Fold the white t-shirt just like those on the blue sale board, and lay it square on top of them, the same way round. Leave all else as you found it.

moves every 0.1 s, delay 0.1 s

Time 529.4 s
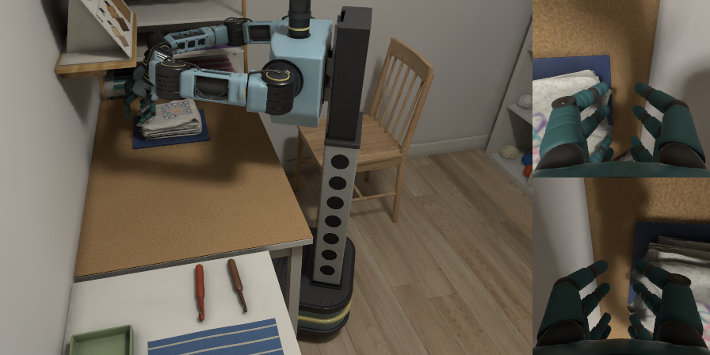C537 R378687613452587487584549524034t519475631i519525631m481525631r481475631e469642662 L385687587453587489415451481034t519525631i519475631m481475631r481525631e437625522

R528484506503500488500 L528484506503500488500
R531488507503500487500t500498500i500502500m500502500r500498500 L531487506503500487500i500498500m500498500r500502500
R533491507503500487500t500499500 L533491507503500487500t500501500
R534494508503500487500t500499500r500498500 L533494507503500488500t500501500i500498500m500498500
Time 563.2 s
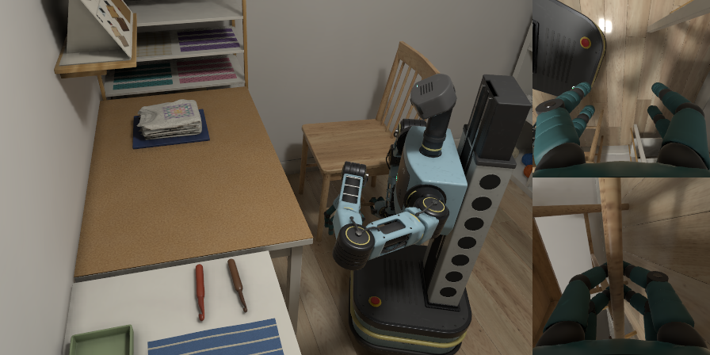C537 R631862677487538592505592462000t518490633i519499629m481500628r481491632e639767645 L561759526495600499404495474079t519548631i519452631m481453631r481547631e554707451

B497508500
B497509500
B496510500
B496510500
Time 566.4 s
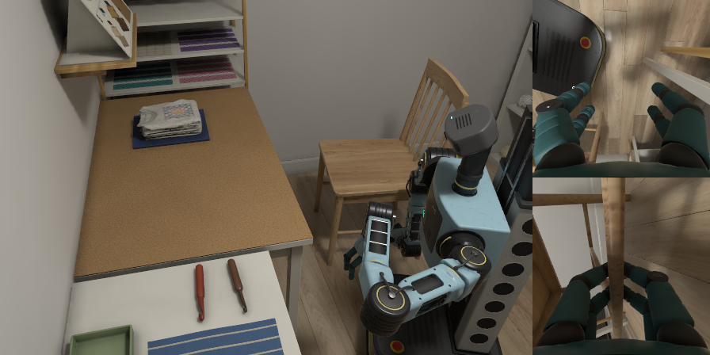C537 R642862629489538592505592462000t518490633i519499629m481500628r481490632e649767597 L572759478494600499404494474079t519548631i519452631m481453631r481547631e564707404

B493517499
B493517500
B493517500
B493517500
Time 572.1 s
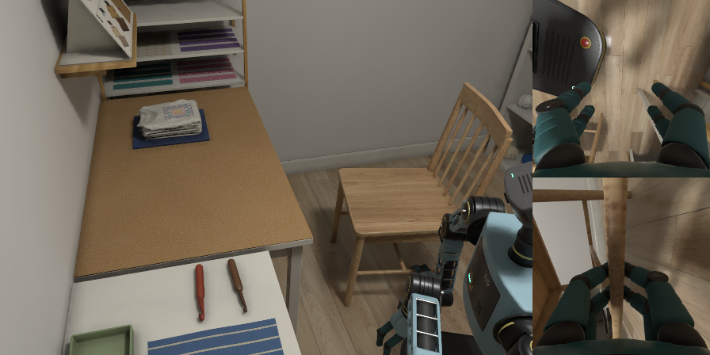C537 R655862568490538592504593462000t518491632i519499629m481499628r481490632e662767533 L585759414494600499404494474079t519548631i519452631m481453631r481547631e577707339

B502514501
B502512500
B502510500
B501507500
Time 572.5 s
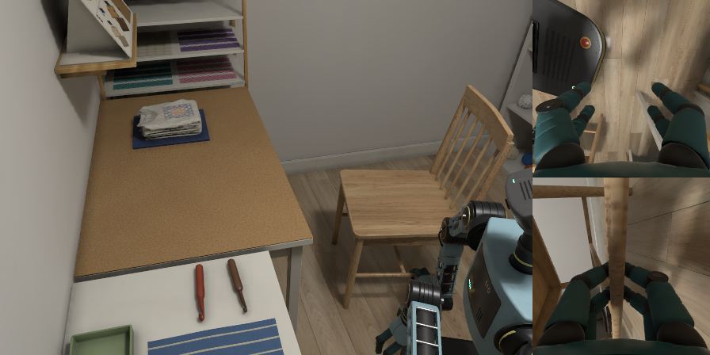C537 R654862563490538592504593462000t518491632i519499629m481500628r481490632e660767528 L583759409494600499404495474079t519548631i519452631m481453631r481547631e575707334

hold
hold
R499500491
hold
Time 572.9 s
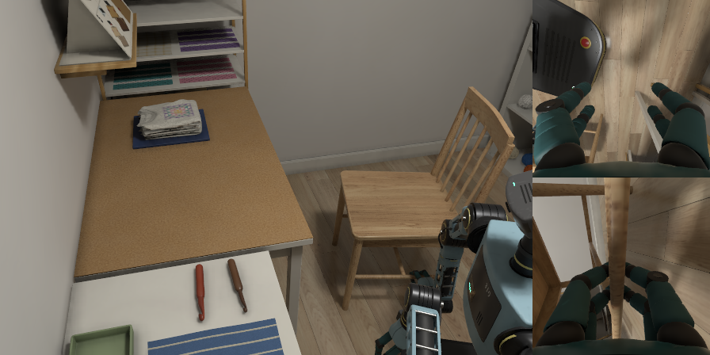C537 R653862560490538592504593462000t518491632i519499629m481499628r481490632e660767526 L582759407494600499404494474079t519548631i519452631m481453631r481547631e575707332

hold
R500499500500500500500
hold
hold
hold
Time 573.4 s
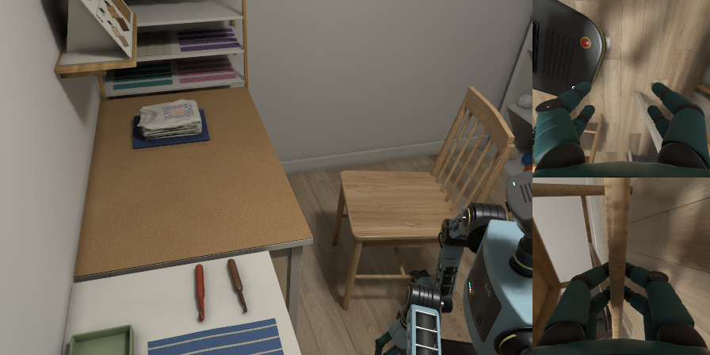C537 R653862561491538592504592462000t518491632i519499629m481499628r481491632e660767526 L582759407494600499404495474079t519548631i519452631m481453631r481547631e575707332

R500499500500500500500
hold
Rt500530481m500474478r500538471
Rt500529481i500470474r500537471
Rt500528482i500471475m500475479
Rt501524484i500475478m500479482r500532476
Rt501504495i500497494m500500496r500511491
Rt500479500i500529502m500529503r500480500
Rt500471501i500542503m500540504r500466501
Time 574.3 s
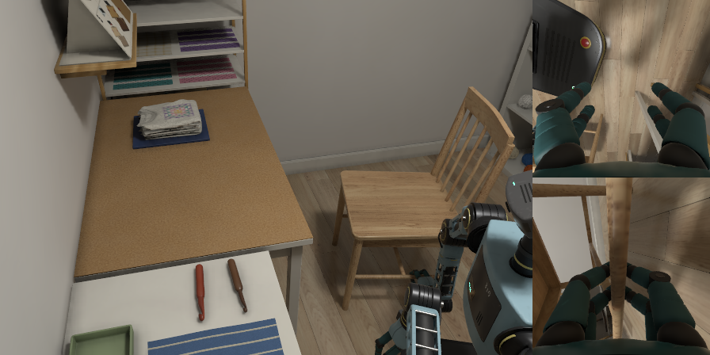C537 R653862561491538592504592462000t519491631i519500627m481501626r481492631e660766527 L582759407494600499404494474079t519548631i519452631m481453631r481547631e575707332

Rt500470501i500538504m500536504r500464502
Rt500483500i500522501m500521501r500479500
Rt500494499i500508500m500508500r500493499
Ri500502500m500502500r500500499
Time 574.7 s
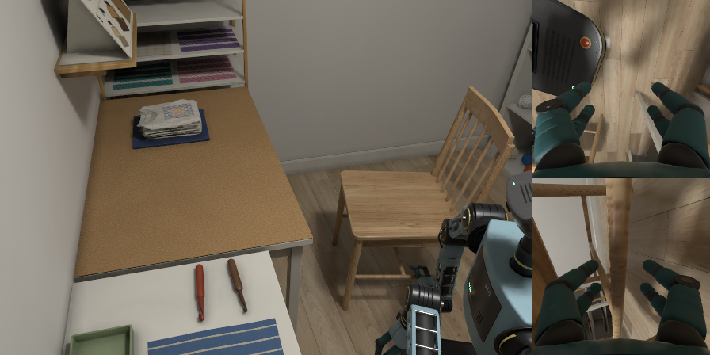C537 R653862561491538592504592462061t519461632i519538631m481538631r481460632e660766527 L582759407495600499404495474079t519548631i519452631m481453631r481547631e575707332

Rt500501500r500502500
Rt500501500i500499500m500499500r500502500
Rt500501500
Rt500501500
Rr500501500
Rt500501500i500499500
R501499498m500499501r500501500
R501498494i500499500
R501495488t500501500m500499500
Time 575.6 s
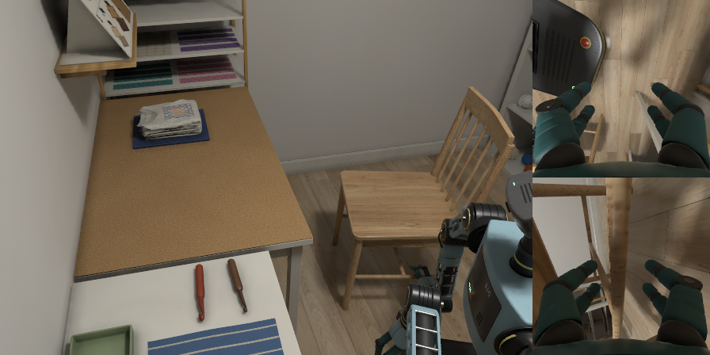C537 R653862561491538592504592462062t519461631i519539631m481539631r481461631e660766527 L582759407495600499404495474079t519548631i519452631m481453631r481547631e575707332

R502492480
R503488473
R504485465
R504483460
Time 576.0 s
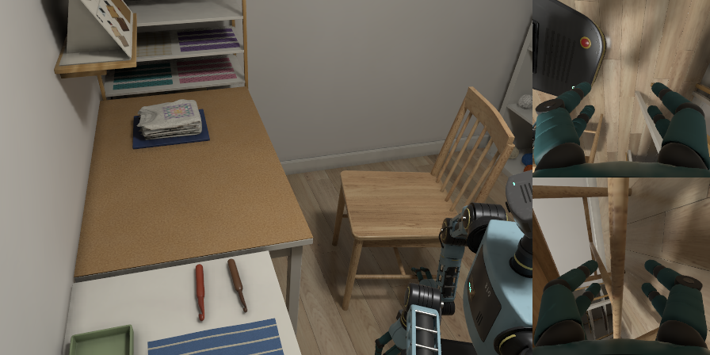C537 R654860555491539592504592462061t519462631i519539631m481538631r481461631e661766527 L582759407495600499404495474079t519548631i519452631m481453631r481547631e575707332

R504482457
R504481456
R504481455
R504482457
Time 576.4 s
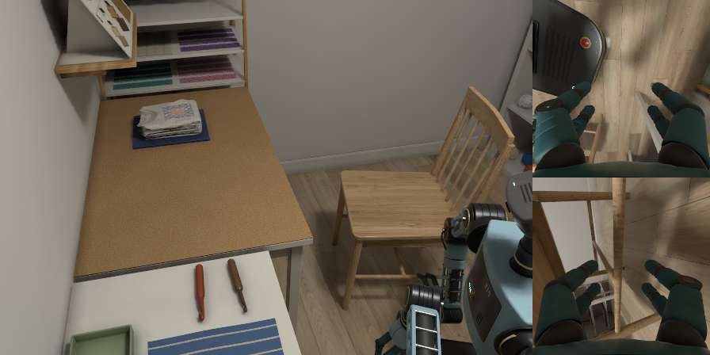C537 R655855543491539592504592461060t519462631i519539631m481538631r481461631e662766527 L582759407495600499404495474079t519548631i519452631m481453631r481547631e575707332

R504483460
R503486467
R503489475
R502493484
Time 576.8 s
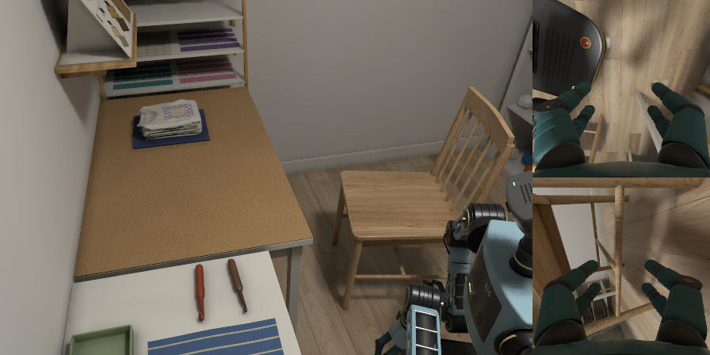C537 R656850530491539592504592461060t519462631i519539631m481538631r481461631e664767525 L582759407495600499404495474079t519548631i519452631m481453631r481547631e575707332

hold
hold
hold
hold
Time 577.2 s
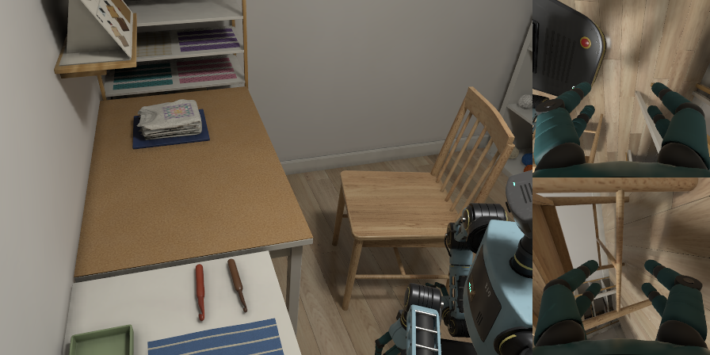C537 R657848526491538592504592462060t519462631i519539631m481538631r481461631e664768524 L582759407495600499404495474079t519548631i519452631m481453631r481547631e575707332

hold
hold
hold
hold
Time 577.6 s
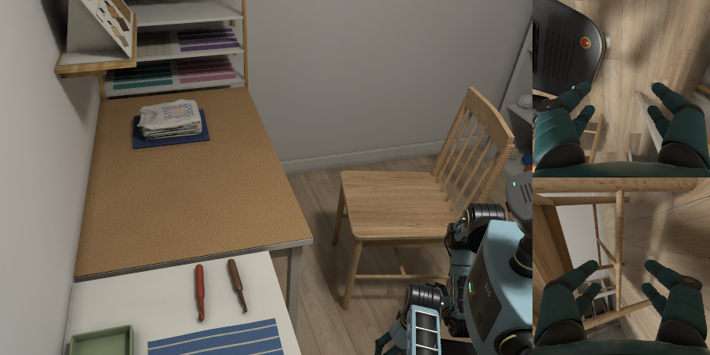C537 R657848526491538592504592462060t519462631i519539631m481538631r481461631e664768524 L582759407495600499404495474079t519548631i519452631m481453631r481547631e575707332

hold
hold
hold
hold
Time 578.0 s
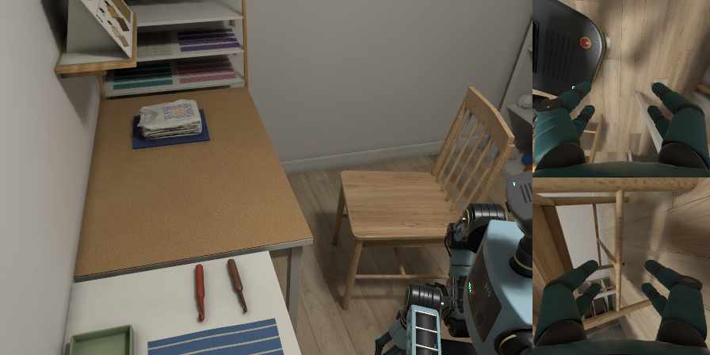C537 R657848526491538592504592462060t519462631i519539631m481538631r481461631e664768524 L582759407495600499404495474079t519548631i519452631m481453631r481547631e575707332

done
